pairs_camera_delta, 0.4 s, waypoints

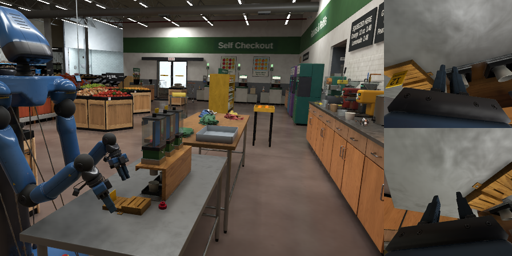R -338 333 1216, 42 86 27, -39 -9 91, 40. L -362 269 1572, 39 92 3, 63 -29 72, 16. Base. Camera 634, 3 -98 -18

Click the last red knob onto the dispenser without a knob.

R: position x=+103 y=-24 z=+97 rotation rx=+4.0 ry=+5.8 rz=-3.0 | L: position x=+0 y=+0 z=+0 | base forward=+0 left=+0 turn_left=+0.0
